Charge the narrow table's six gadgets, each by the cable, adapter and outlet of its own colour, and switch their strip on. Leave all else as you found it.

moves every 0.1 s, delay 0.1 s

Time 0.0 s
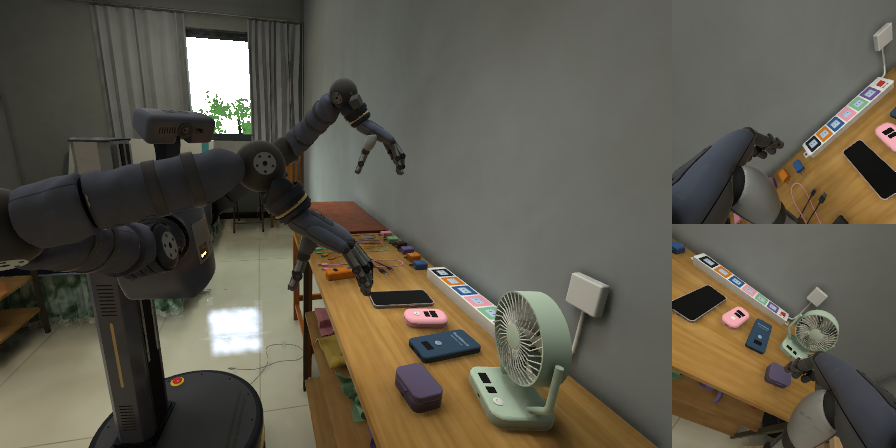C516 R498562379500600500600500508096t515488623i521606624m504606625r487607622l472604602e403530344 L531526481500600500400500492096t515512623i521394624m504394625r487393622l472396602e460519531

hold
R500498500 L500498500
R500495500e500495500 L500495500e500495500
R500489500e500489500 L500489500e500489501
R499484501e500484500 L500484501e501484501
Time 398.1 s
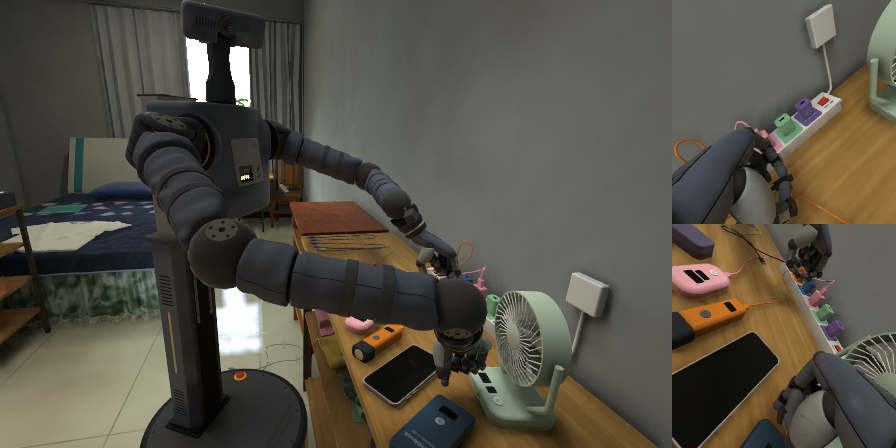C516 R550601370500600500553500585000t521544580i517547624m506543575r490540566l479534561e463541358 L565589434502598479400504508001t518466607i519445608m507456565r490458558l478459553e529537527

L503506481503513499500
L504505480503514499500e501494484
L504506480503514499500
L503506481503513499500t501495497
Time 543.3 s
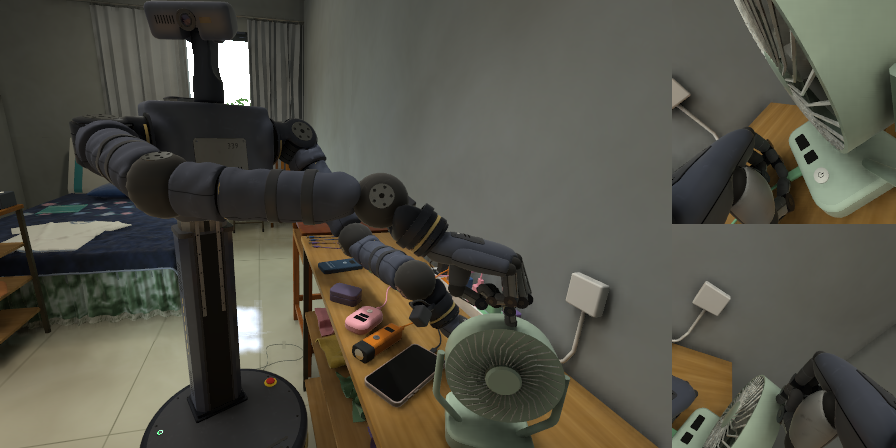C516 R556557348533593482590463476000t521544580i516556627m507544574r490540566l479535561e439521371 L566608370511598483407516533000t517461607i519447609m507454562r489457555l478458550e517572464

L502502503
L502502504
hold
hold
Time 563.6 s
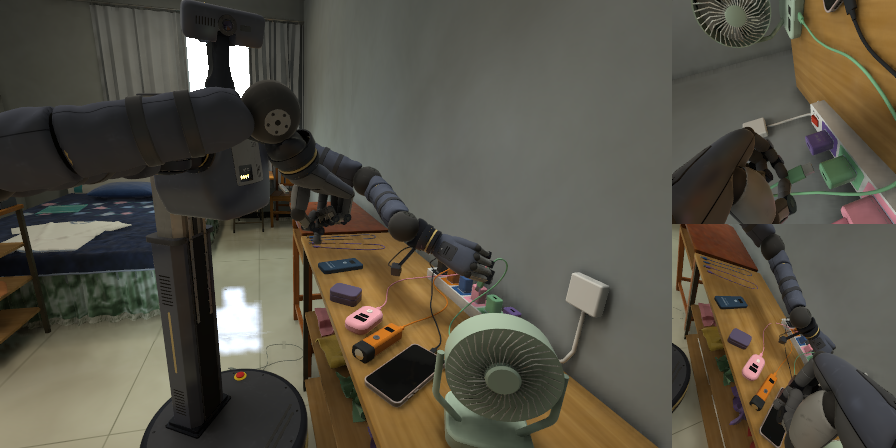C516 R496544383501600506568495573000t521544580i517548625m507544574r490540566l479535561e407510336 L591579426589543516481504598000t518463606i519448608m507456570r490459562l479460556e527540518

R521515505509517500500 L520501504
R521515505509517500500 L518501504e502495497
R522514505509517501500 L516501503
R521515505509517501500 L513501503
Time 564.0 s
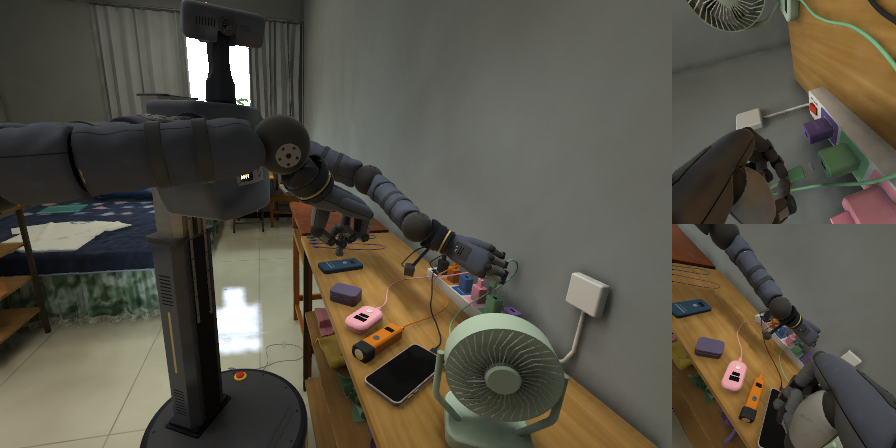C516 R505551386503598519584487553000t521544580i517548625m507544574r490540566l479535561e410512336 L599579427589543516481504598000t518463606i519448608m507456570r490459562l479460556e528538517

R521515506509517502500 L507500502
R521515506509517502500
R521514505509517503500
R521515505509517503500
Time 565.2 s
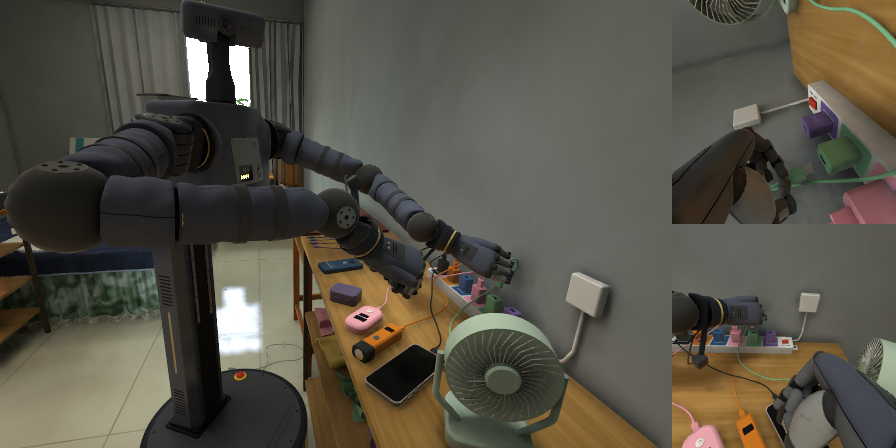C516 R533570394510584553598501480000t521544580i517548625m507544574r490540566l479535561e432522338 L601579428589543516481504598000t518463606i519448608m507456570r490459562l479460556e528538517

R521516505510515508500
R521515505510514508500
R522515506510513509500
R522515506510513509500
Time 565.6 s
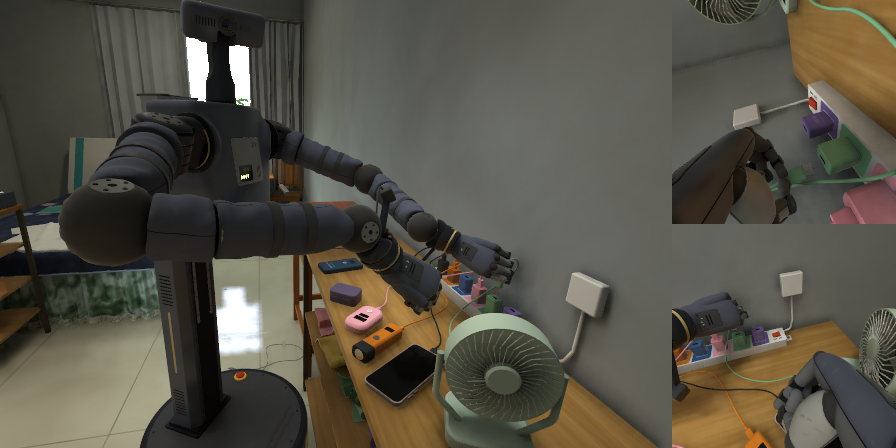C516 R541576397512577562592516463000t521544580i517548625m507544574r490540566l479535561e439526341 L601579428589543516481504598000t518463606i519448608m507456570r490459562l479460556e528538517

R522515506510513509500
R521516505510513510500
R521515505511512511500
R521515506511512511500
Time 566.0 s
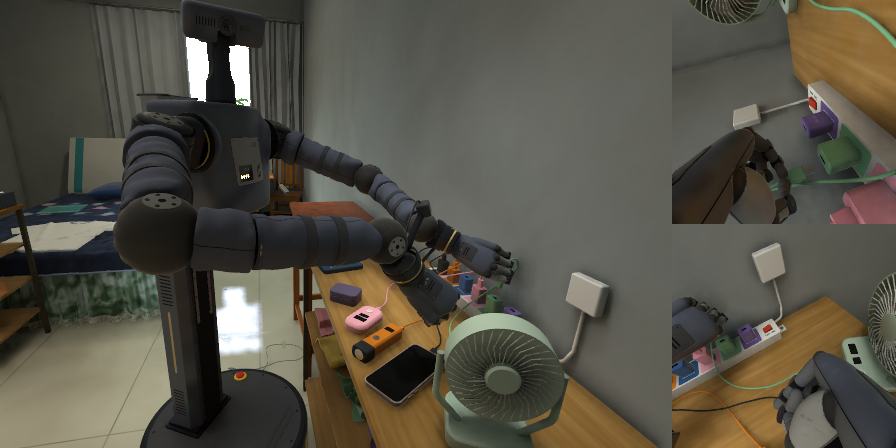C516 R551582400513569571580535451000t521544580i517548625m507544574r490540566l479535561e449531346 L601579428589543516481504598000t518463606i519448608m507456570r490459562l479460556e528538517

R521515506510512511500
R521515506510511511500
R522515506511510511500
R522516506511510512500
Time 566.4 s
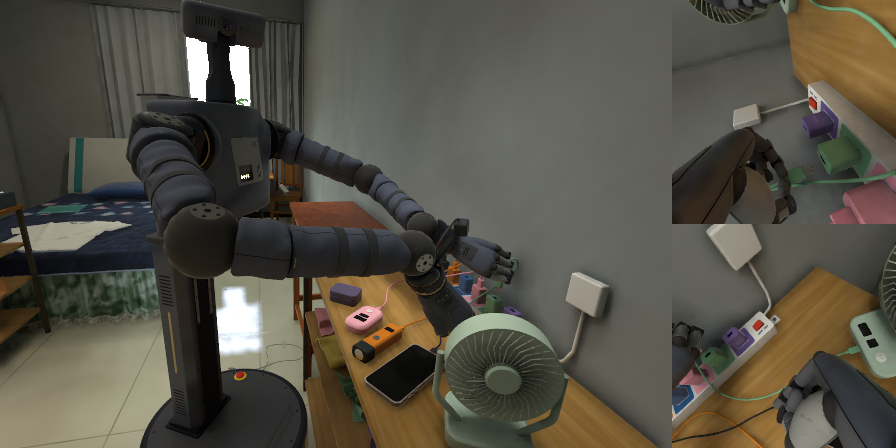C516 R560588403515559579563556446000t521544580i517548625m507544574r490540566l479535561e459535352 L601579428589543516481504598000t518463606i519448608m507456570r490459562l479460556e528538517

R521516505510510513500
R521515505510509512500
R518513505509508510500
R514510504507506508500
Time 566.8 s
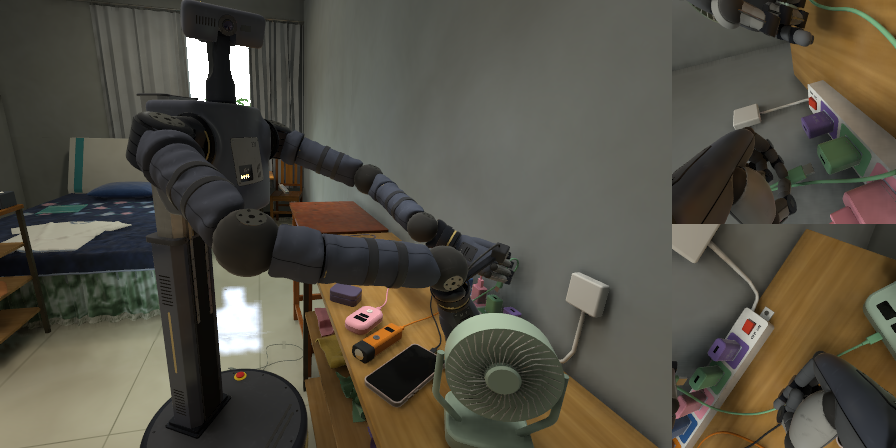C516 R570595406516548586542576450000t521544580i517548625m507544574r490540566l479535561e472539366 L601579428589543516481504598000t518463606i519448608m507456570r490459562l479460556e528538517

R508505502504503505500
hold
hold
hold
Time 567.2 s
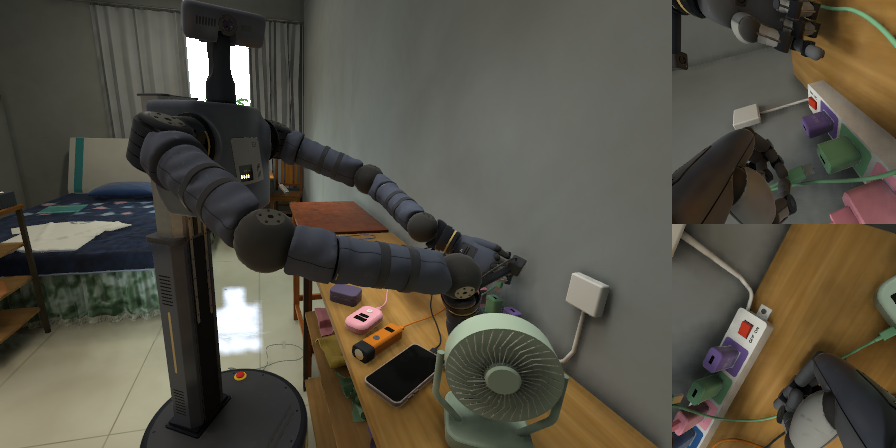C516 R572597406516545588537580452000t521544580i517548625m507544574r490540566l479535561e475540369 L601579428589543516481504598000t518463606i519448608m507456570r490459562l479460556e528538517

hold
R500500500
hold
hold
R500500501
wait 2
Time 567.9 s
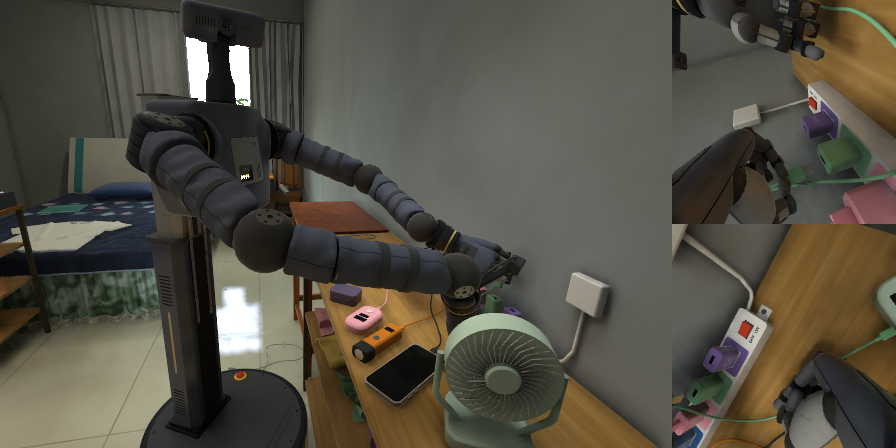C516 R572597406517545588537579452000t521544580i517548625m507544574r490540566l479535561e475540369 L601579428589543516481504598000t518463606i519448608m507456570r490459562l479460556e528538517

hold
L499501499
L499502498
L498502498
L498502498
L498502499
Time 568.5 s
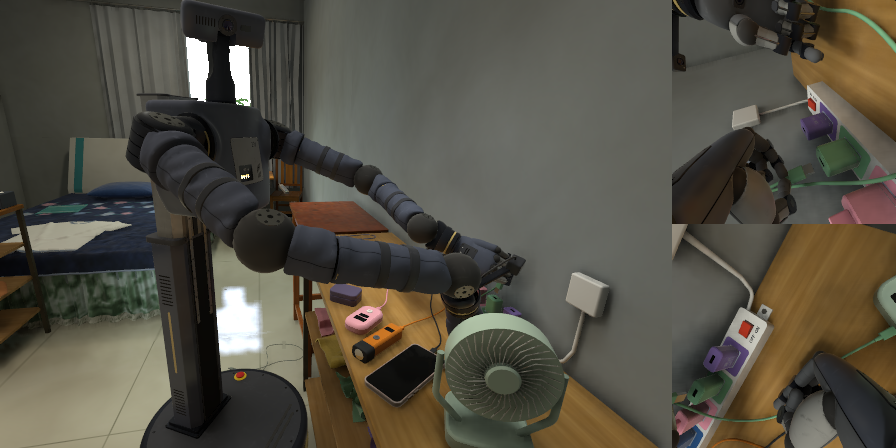C516 R572597406517545588537579452000t521544580i517548625m507544574r490540566l479535561e475540369 L601580427589543516481504598000t518463606i519448608m507456570r490459562l479460556e528538517

L499503500
L500503500
L500503500
hold
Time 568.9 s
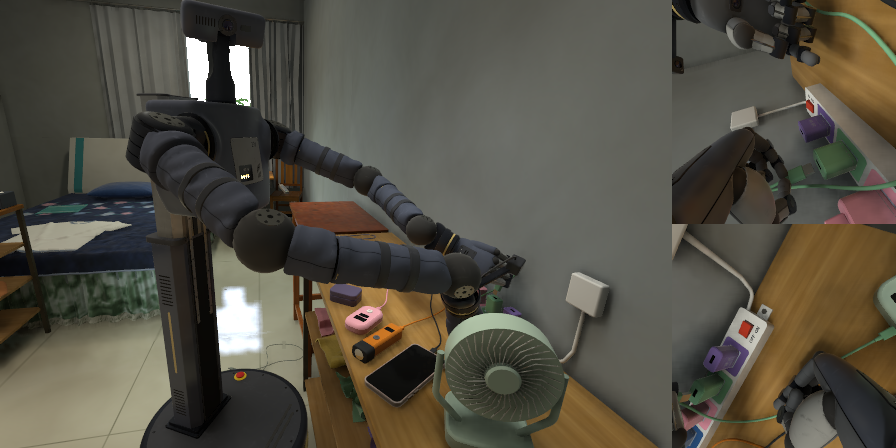C516 R572597406517545588537579452000t521544580i517548625m507544574r490540566l479535561e475540369 L601581427589543516481504598000t518463606i519448608m507456570r490459562l479460556e527539516

hold
hold
hold
hold
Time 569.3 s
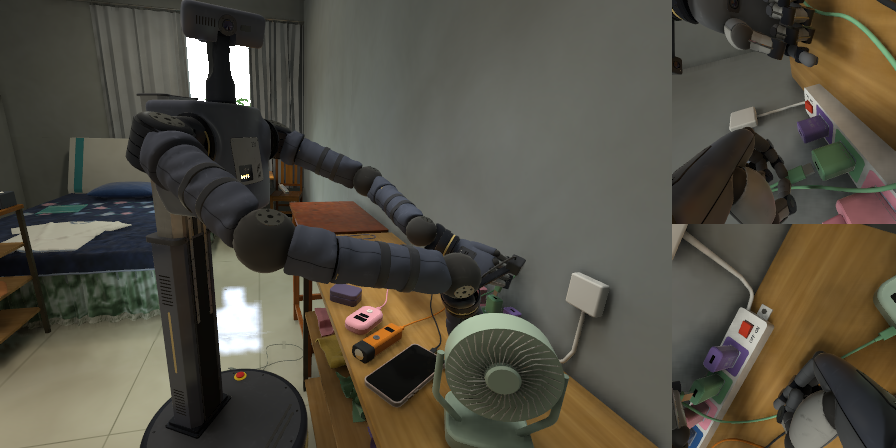C516 R572597406517545588537579452000t521544580i517548625m507544574r490540566l479535561e475540369 L601582427589543516481504598000t518463606i519448608m507456570r490459562l479460556e527539516

hold
L499499500
hold
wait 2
L501500500
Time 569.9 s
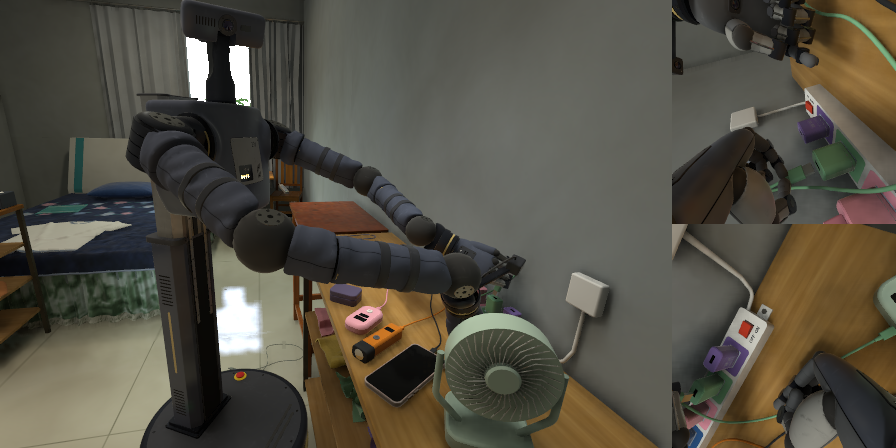C516 R572597406517545588537579452000t521544580i517548625m507544574r490540566l479535561e475540369 L600581427589543516481504598000t518463606i519448608m507456570r490459562l479460556e527539516

hold
L501501500
hold
L500502500
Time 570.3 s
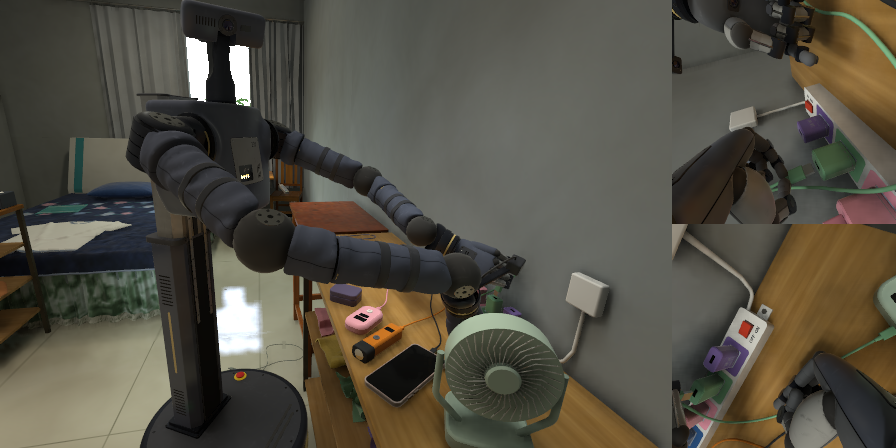C516 R572597406517545588537579452000t521544580i517548625m507544574r490540566l479535561e475540369 L601582427589543516481504598000t518463606i519448608m507456570r490459562l479460556e527539516

hold
L500501500
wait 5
L500501500
L500502500
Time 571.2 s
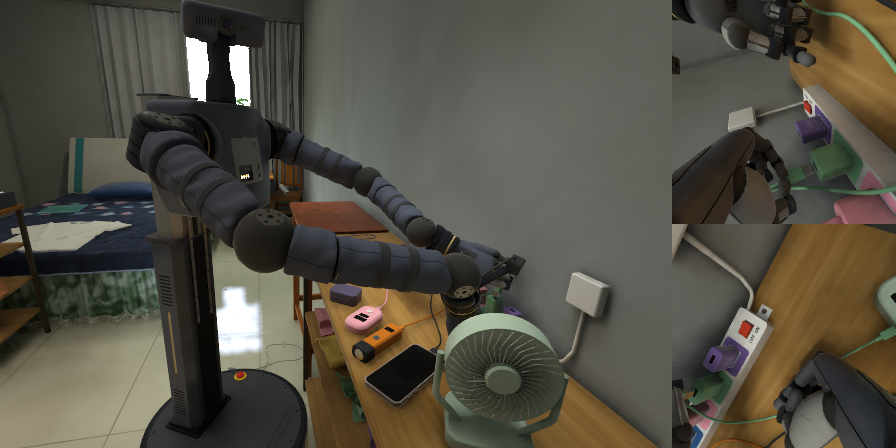C516 R572597406517545588537579452000t521544580i517548625m507544574r490540566l479535561e475540369 L601582427589543516481504598000t518463606i519448608m507456570r490459562l479460556e527540516

L500503500
L500502500
L499502500
L499502500
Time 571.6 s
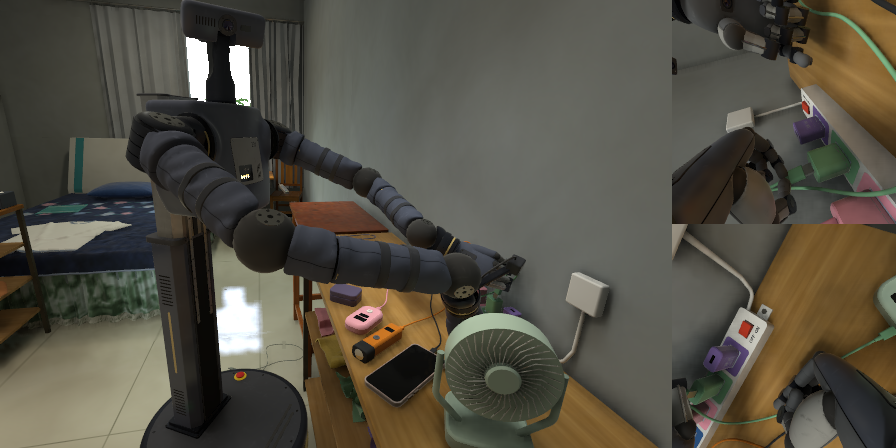C516 R572597406517545588537579452000t521544580i517548625m507544574r490540566l479535561e475540369 L601583427589543516481504598000t518463606i519448608m507456570r490459562l479460556e527540515

hold
hold
L499502500
hold
hold
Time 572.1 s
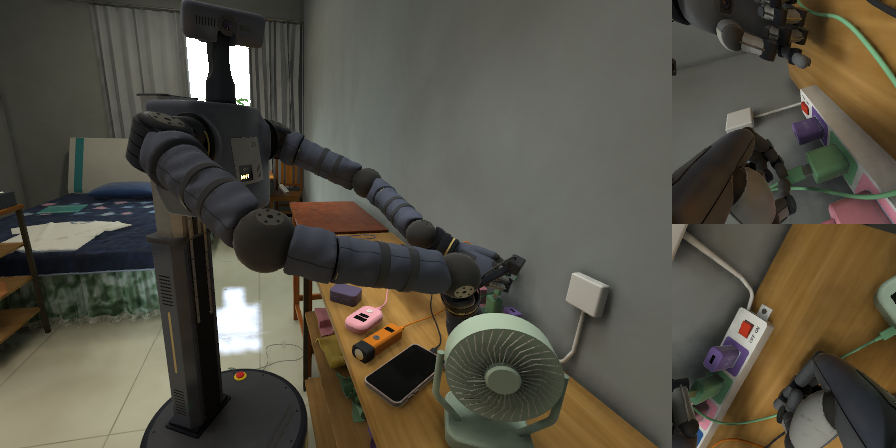C516 R572597406517545587537579452000t521544580i517548625m507544574r490540566l479535561e475540369 L601584427589543516481504598000t517463606i519448608m507456570r490459562l479460556e527541515

hold
L498502500
L496502500
L496503501
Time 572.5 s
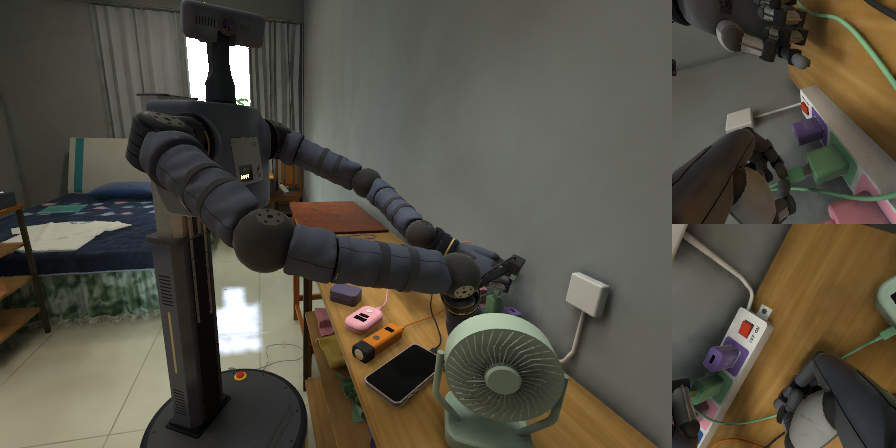C516 R572597406517545587537579452000t521544580i517548625m507544574r490540566l479535561e475540369 L600584427589543516481504598000t517463606i519448608m507456570r490459562l479460556e527541516

L497503501t501495498i501505497m500500498r500499498l500500499
L498503501
Lt501494498i501506497m500500497r500499498
Lt501493497i501507496r500500498l500500499
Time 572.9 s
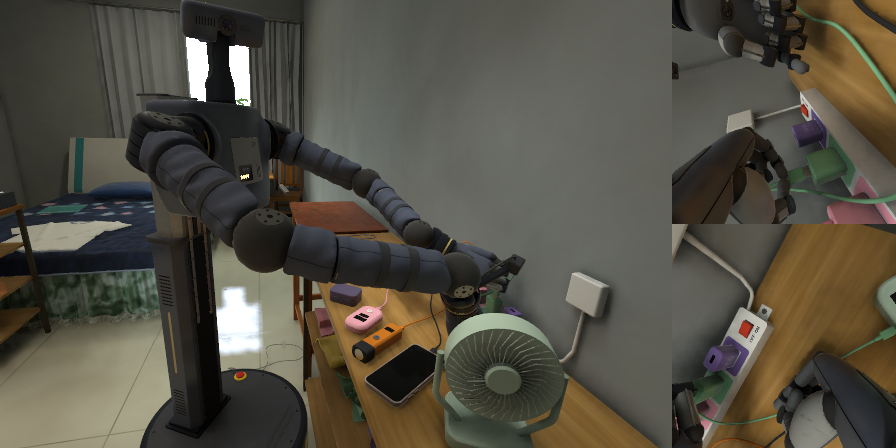C516 R572597406517545587537579452000t521544580i517548625m507544574r490540566l479535561e475540369 L599584427589543516481504598000t517463606i519448608m507456569r490459561l479460555e527541516

Lm500500498l500499498
Lt502492496i502508495r500500498
L499505500i502509495m500500498
L499507500t502491495r499499498l500500499
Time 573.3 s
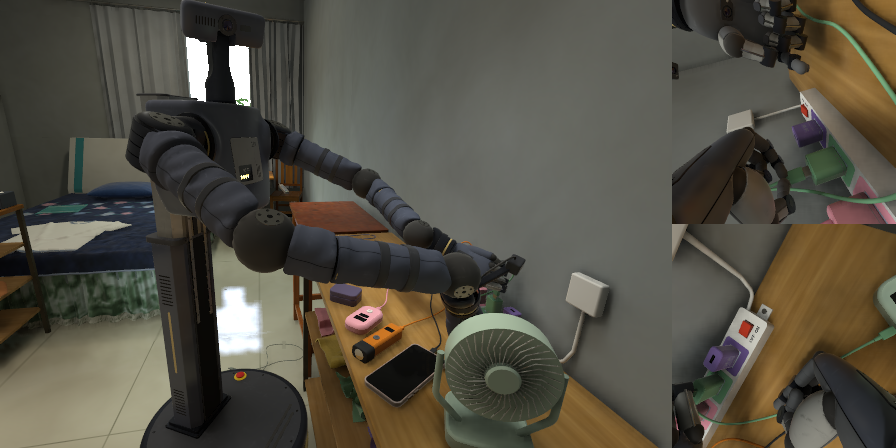C516 R572597406517545587537579452000t521544580i517548625m507544574r490540566l479535561e475540369 L599584427589543516481504598000t517463606i519448608m507456567r490459559l478459554e527541516

L499508500
L499508501t502489494i502510493m500499498l500499499
L499510501
L500511501i502511493r500499499l500499499
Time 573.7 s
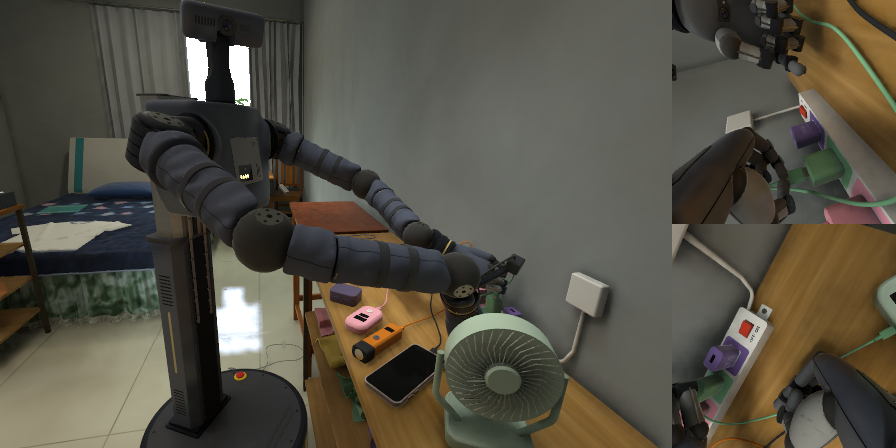C516 R572596406517545587537579452000t521544580i517548625m507544574r490540566l479535561e475540369 L599585427589543515481504598000t517462606i519448608m507455565r490458557l478459552e526542515

L500512501
L500513502
L500513502
hold
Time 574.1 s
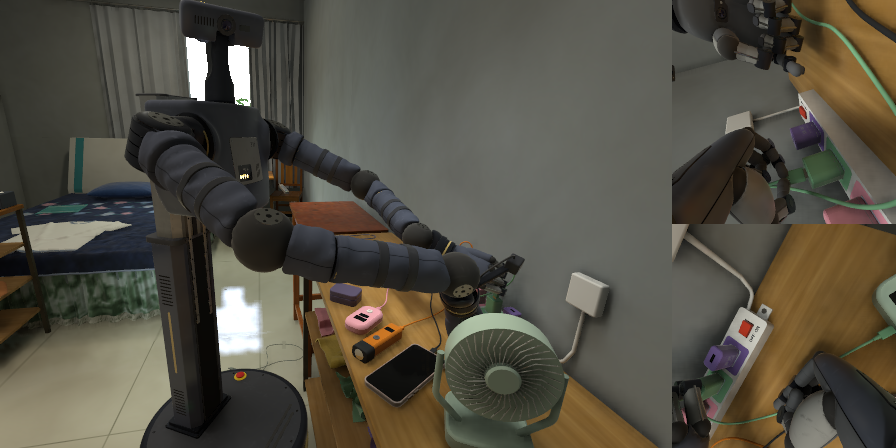C516 R572596406517545587537579452000t521544580i517548625m507544574r490540566l479535561e475540369 L599586426589543515481504598000t517462606i520448608m507455564r490457557l478458552e526543515

hold
L500506501501500500500t502491495i501509494
R501501499 L500503501500500500500t501499499i500498498m499501504r500500502l500500501
L500501500t500510500i498486499m499500506r500501505l501502504
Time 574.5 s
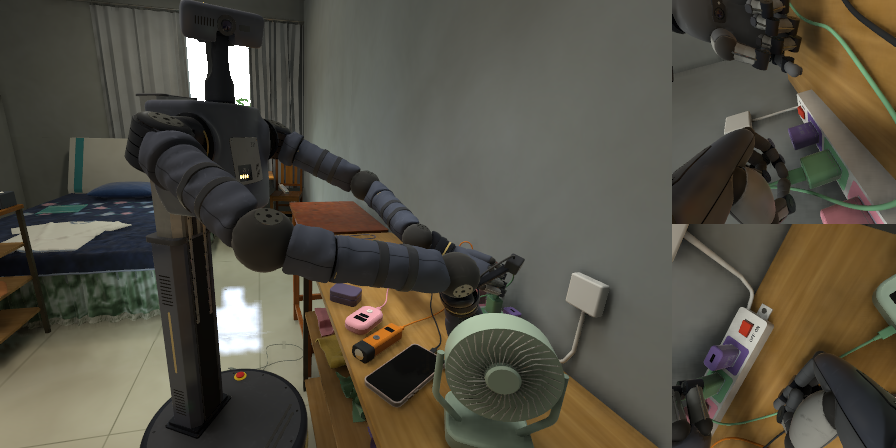C516 R572597406517545587537579452000t521544580i517548625m507544574r490540566l479535561e475540369 L599586426589542515481504598000t517463606i520448608m507455564r490457557l478458552e526543515

L500500500t499514501i496482500m500502508r500502508l501503507
L500499500500500499500t500514501i497482501m500501507
Lt500512501i498492500r500501504
Lt500504500l500500502
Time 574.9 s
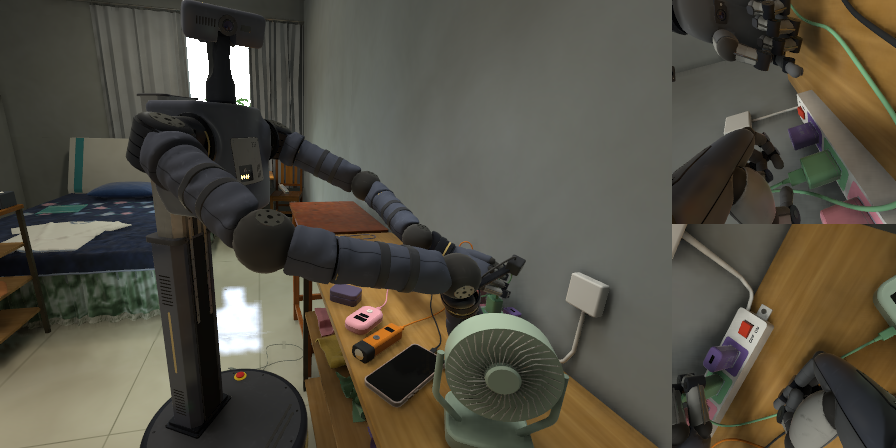C516 R572597406517545588537579452000t521544580i517548625m507544574r490540566l479535561e475540369 L599586426589543515481505598015t517474607i517431608m506457572r490459564l478461558e526543516

L499499500t500501500i500501500r500501501
L496497499t500498500
L491494499e503495502
L489492498l501500500
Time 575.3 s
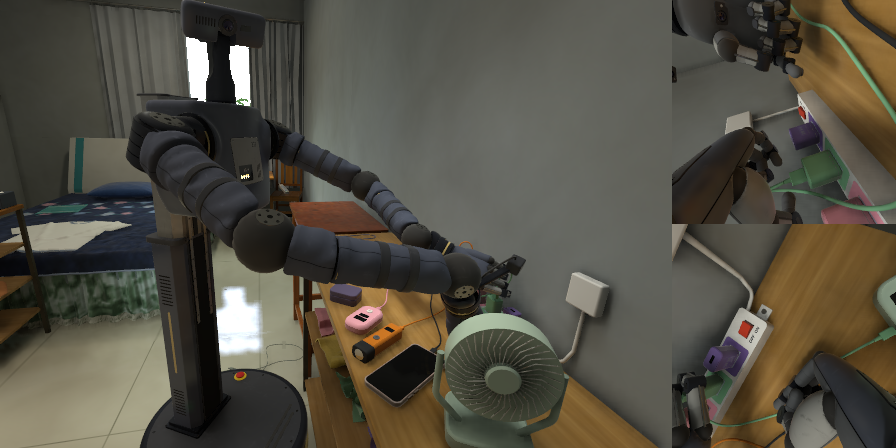C516 R572597406517545588537579452000t521544580i517548625m507544574r490540566l479535561e475540369 L598585426589542515481505598020t517478607i517429607m506457574r490460566l478461560e526542516

L488492498
L486492498
L484491498
L482489497500500502500
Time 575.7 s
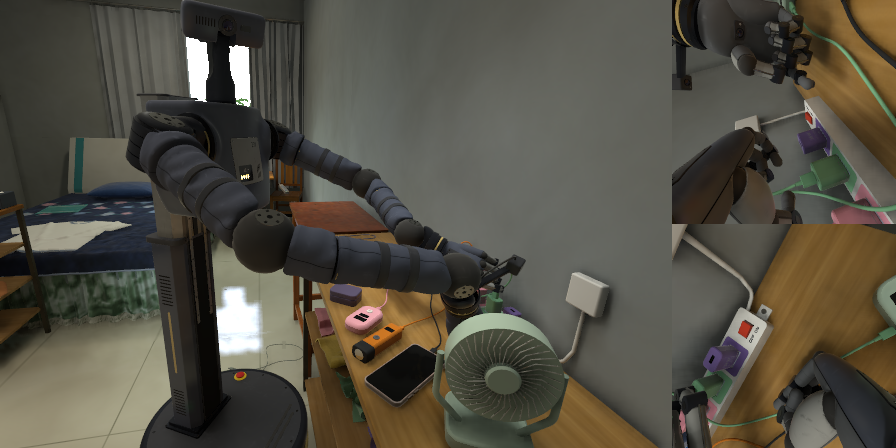C516 R572597406517545588537579452000t521544580i517548625m507544574r490540566l479535561e475540369 L593582425589542515481505598019t517477607i517430607m506457574r490460566l479461560e527541517

L482487497500500505500
L486486498499500508500
L491486498498500511500
L494486499498499514500
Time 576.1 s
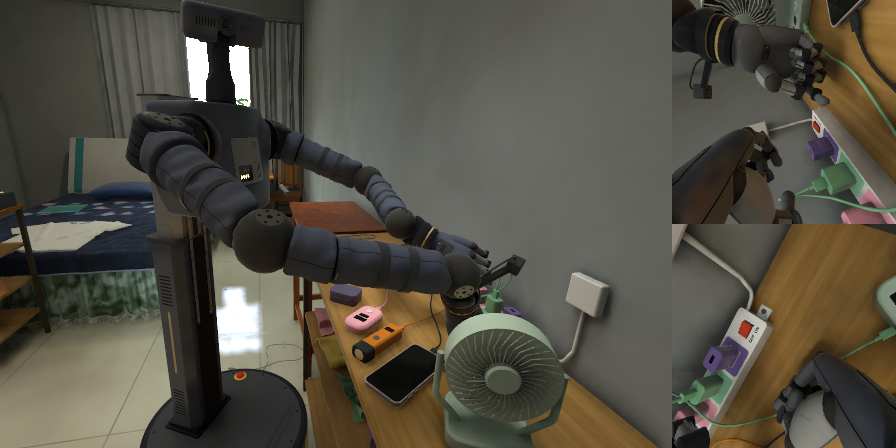C516 R572597406517545588537579452000t521544580i517548625m507544574r490540566l479535561e475540369 L586577424586548515481504598019t517477607i517430607m506457574r490460566l479461560e528539519

L494487499498500514500
L494487499498500514500
L494487499498500514500
L494487499497500514500
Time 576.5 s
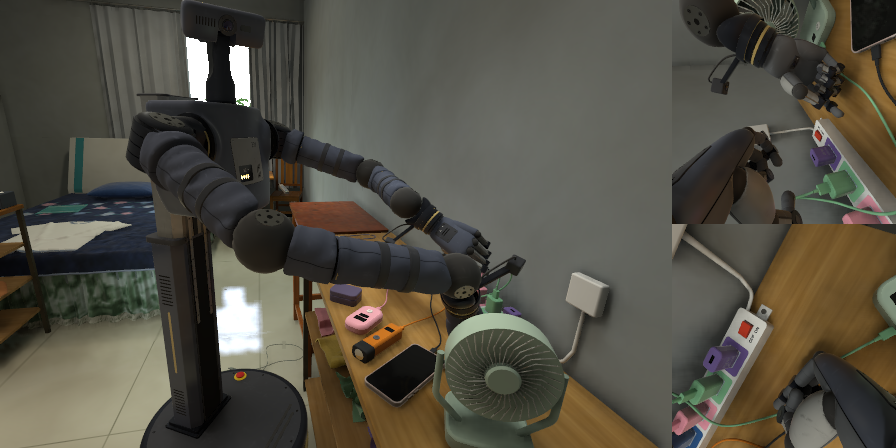C516 R572597406517545588537579452000t521544580i517548625m507544574r490540566l479535561e475540369 L582571424573567513480503598019t517477607i517430607m506457574r490460566l479461560e530532520

L495487499497500513500e504485501
L495488499498500512500
L496490500499500510500
L497495500499500506500
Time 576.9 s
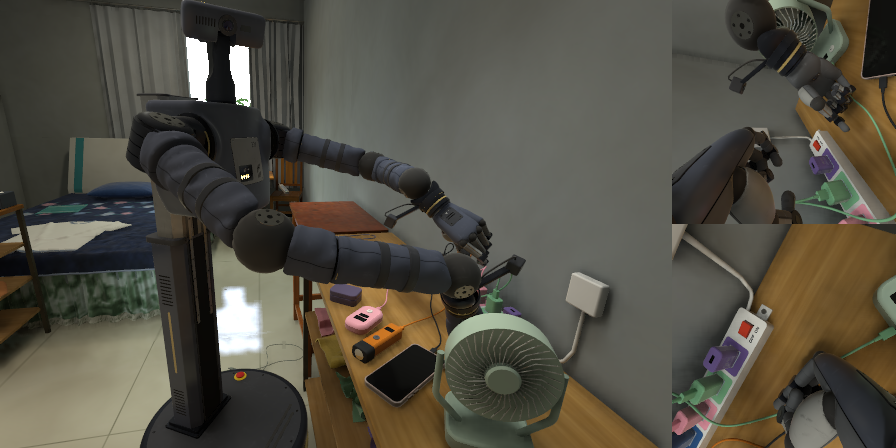C516 R572597406517545588537579452000t521544580i517548625m507544574r490540566l479535561e475540369 L580567423561578510479503598019t517477607i517430607m506457574r490460566l479461560e531527520

L499498500
L500500500500500501500
hold
hold
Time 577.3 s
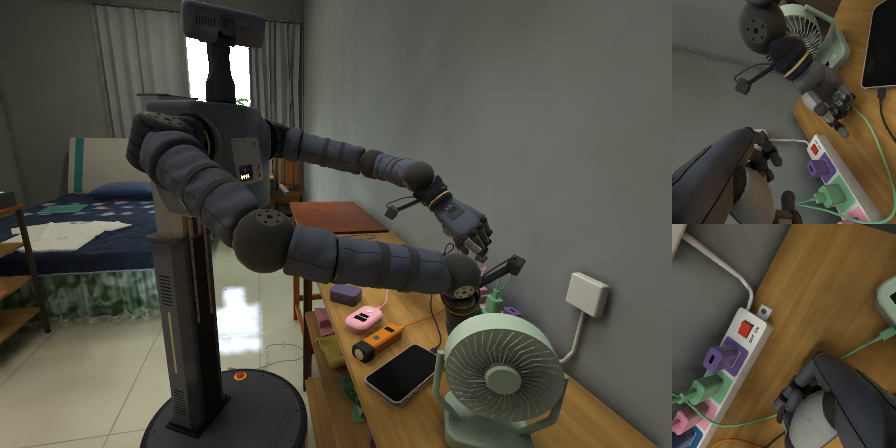C516 R572597406517545587537579452000t521544580i517548625m507544574r490540566l479535561e475540369 L579566423557582510479503598019t517477607i517430607m506457574r490460566l479461560e532526520

R497497500496497495500e495495491 L490501514502503503500t500496499i500504500
R494494500493494491500 L480503528503506507500i500505500
R492491499491493488500 L474503539504508509500t500496500
R492491500490492487500 L471503543505509511500t501497500i501505500
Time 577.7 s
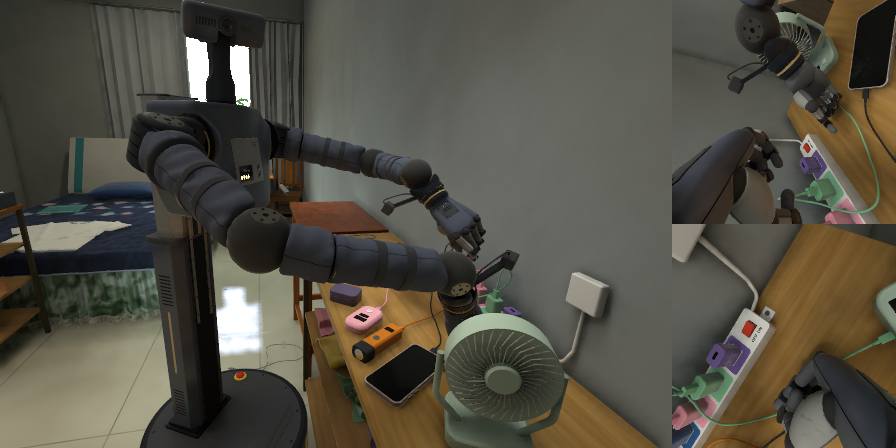C516 R570595406516550585547572449000t521544580i517548625m507544574r490540566l479535561e471538364 L573567430552585509485499599014t517474606i517433608m506457574r490460566l479461560e532526531

R491491499490490487500 L470504544505510512500
R491491499490490487500 L470505544504511512500t500498500
R492492499490490487500 L470505544504511512500t500498500i500502500
R492491499490489488500 L469504545504511512500t500497500
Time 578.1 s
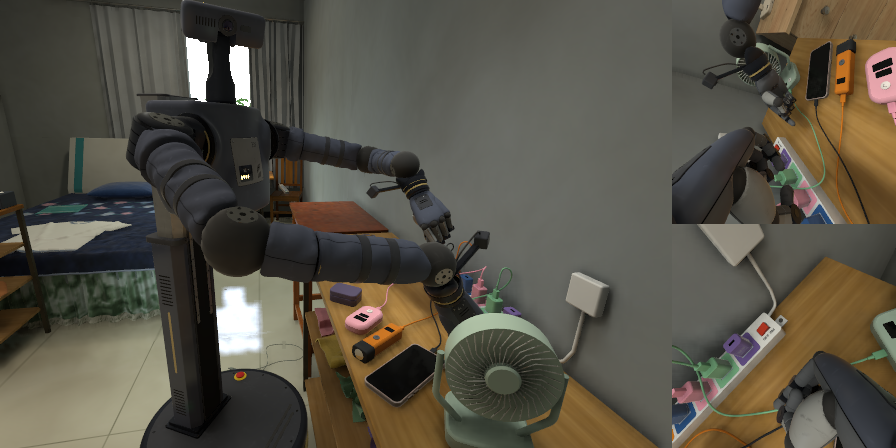C516 R567592405515558580564556447000t521544580i517548625m507544574r490540566l479535561e466537359 L562569446541591508498492600010t518471606i518437608m506457574r490460566l479461560e530525545

R491491499490488488500 L469504545504511512500t500499499i500503499e486494541
R491491499490488488500 L469505544503511512500t500493497i501508496m500500498r500499498l500500498e484494539
R491492499490488489500 L470505544502511512500t500499499i500502499m500499500r500499500l500500499
R492492499490488489500 L470505544502511512500t500500501i500498501m500500501r500500501l500500501
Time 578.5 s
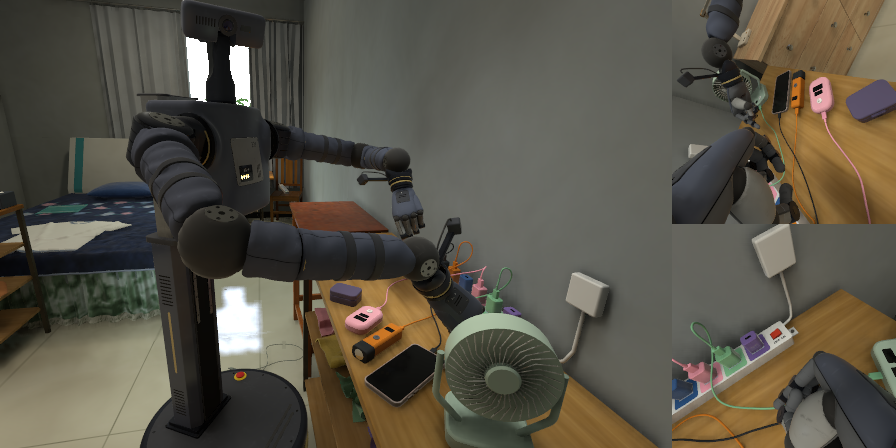C516 R563588404514568572583532454000t521544580i517548625m507544574r490540566l479535561e460535353 L546571467524597506518489598002t518467605i519442606m506457573r490460565l479461559e521523566

R492491500490487489500 L470505545502511511500l500500501
R492491500491487489500 L470505544501512511500m500500501
R492491499491487490500 L469505544501512512500
R491491499491486491500 L469505544500512512500
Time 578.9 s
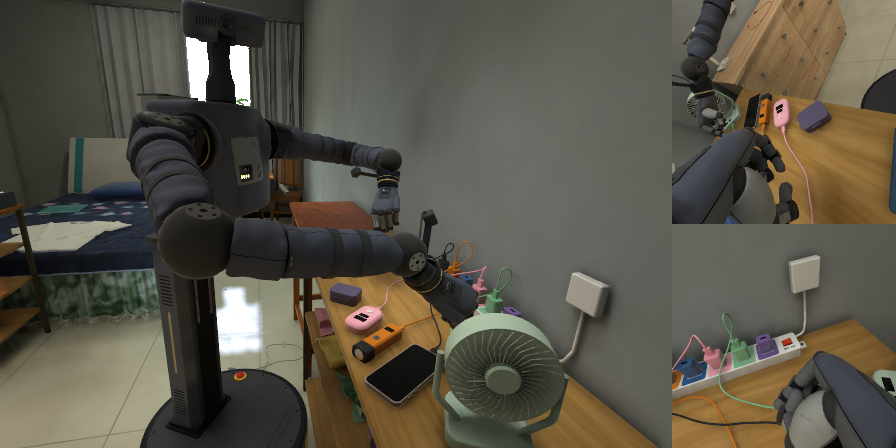C516 R560585404513576564594512468000t521544580i517548625m507544574r490540566l479535561e456534350 L533573486510599505536492593006t518468606i518438607m506457574r490460566l478461560e511522580

R491491499490486491500e493492493 L470505544500511511500
R492491499491486491500e494492494 L471505543500511511500
R492491499491485491500 L475505537499510510500
R492492499491485492500 L480504529499508508500
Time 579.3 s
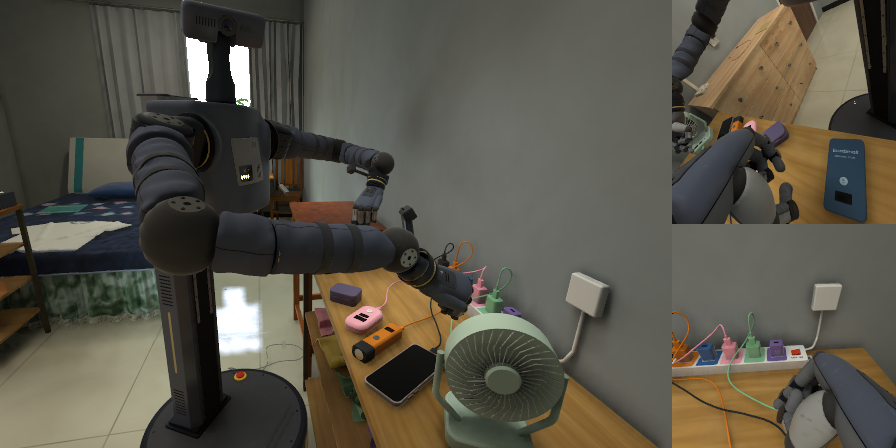C516 R556581403511583555599495488000t521544580i517548625m507544574r490540566l479535561e453531348 L519575504495600504551499586006t518468606i518438608m506456574r490460566l478461560e500520591

R492492499491485493500 L489502516
R492492499491484493500 L496501506
R492492499491484493500
R492492499491484494500
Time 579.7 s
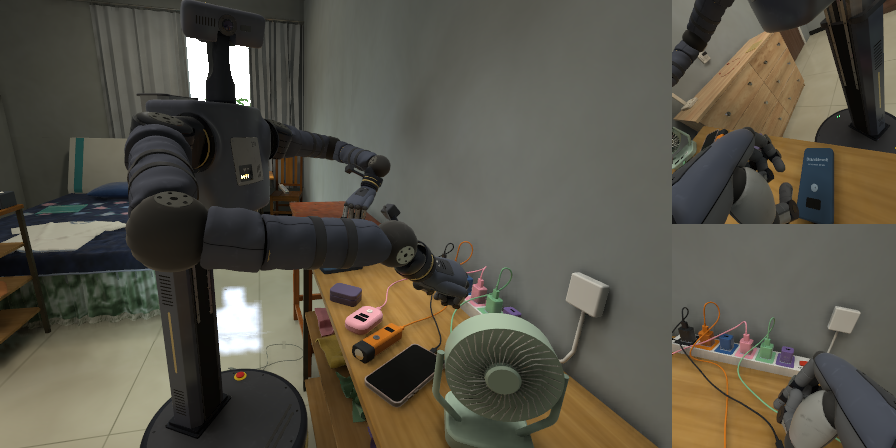C516 R553579402509588547598485509000t521544580i517548625m507544574r490540566l479535561e451530347 L515576510490599503556503583006t518468606i518438608m506456574r490460566l478461560e497519593

R491492499491483494500
R492491500491483494500
R492492500491483495500
R492491499491483496500
